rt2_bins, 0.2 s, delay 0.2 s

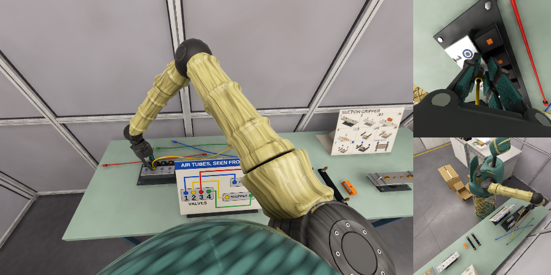R 722 -19 76, -24 -7 -97, 30 -95 -1, 16. Base. Head -30 46. Camera 120 -41 834, 60 -35 -72, -50 -87 0

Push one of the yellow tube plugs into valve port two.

0 128 128 128 128 128 128 185 128 128 128 128 128
